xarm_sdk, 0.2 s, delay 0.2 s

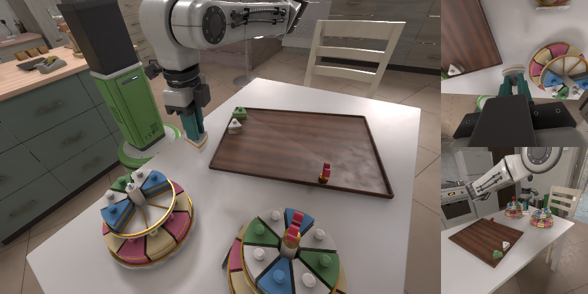R 595 -197 202, 0 1 -100, 25 -97 -1, 16. Base. Camera 894 -450 484, -50 56 -66, 80 60 -10
arm.set_servo_cartesian([594.9, -197.0, 201.9, -179.7, 0.0, 14.7])
arm.set_gripper_position(145)
base.move(0.0, 0.0, 0.0)

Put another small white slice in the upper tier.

arm.set_servo_cartesian([596.1, -286.0, 221.1, -179.8, 0.1, 32.1])
arm.set_gripper_position(104)
base.move(0.1, 0.0, 0.0)
